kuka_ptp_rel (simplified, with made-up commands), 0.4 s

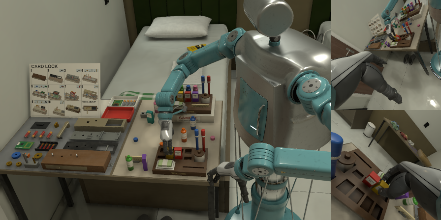R joints 49 48 -67 105 68 -49 -17, 434 -147 873, 0 -1 -100, 43 90 -1, 15, tips 15 30 125, 24 61 125, 6 60 126. L joints 65 87 -63 122 106 -56 -34, 376 305 1045, 0 0 -100, -47 88 0, 96, tips 15 12 123, 21 -106 124, 4 -106 125. Torso joints 361. Base. Camera 728 971 1854, -21 -80 -55, -95 31 -9

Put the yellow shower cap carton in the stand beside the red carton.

R: PTP_REL {A1 0.14, A2 0.02, A3 0.01, A4 0.03, A5 0.26, A6 -0.15, A7 -0.31}
R: GRIP(20.1)
R: SET_thumb({thumb_x -0.1, thumb_y -3.2, thumb_z 0.3})
R: SET_index({index_x 0.1, index_y 3.7, index_z 0.2})
R: SET_middle({middle_x 0.0, middle_y 4.1, middle_z 0.4})
